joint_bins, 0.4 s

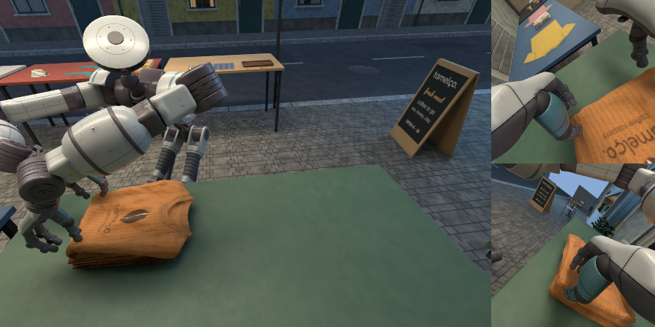R joints 128 34 -90 105 -50 58 124, 606 92 104, -9 19 -98, -42 88 21, 45, tips 21 25 153, 30 90 154, 6 91 155. L joints -21 140 51 93 126 -51 -29, 794 175 106, -9 20 -98, -42 88 21, 45, tips 21 -25 153, 30 -91 155, 6 -91 154. Torso joints 271. Base. Camera 1032 817 690, -76 -25 -60, -30 95 -2

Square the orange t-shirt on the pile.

135 126 133 128 133 132 134 96 128 128 128 128 128 128 128 128 128 135 126 131 127 132 118 127 98 128 128 128 128 128 128 128 128 128 128 128 128 128
